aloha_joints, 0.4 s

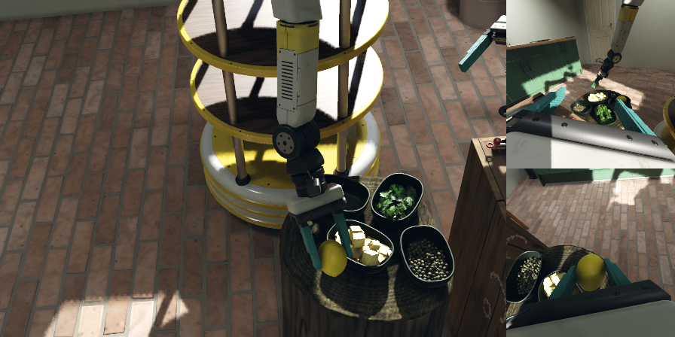R joints -25 96 -22 71 159 22 32, 745 50 103, 57 21 -80, 34 -94 0, 60. L joints 73 68 7 93 55 71 -7, 450 417 326, 63 -72 -28, -77 -53 -36, 110. Camera 1503 -48 1166, -70 -4 -72, 3 100 -9
[1.271, 1.180, 0.127, 1.631, 0.955, 1.246, -0.130, 1.00, -0.430, 1.668, -0.383, 1.244, 2.775, 0.382, 0.563, 0.54]

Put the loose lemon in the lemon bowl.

[1.271, 1.180, 0.127, 1.631, 0.954, 1.246, -0.130, 1.00, -0.518, 1.628, -0.420, 1.491, 2.756, 0.642, 0.488, 0.46]
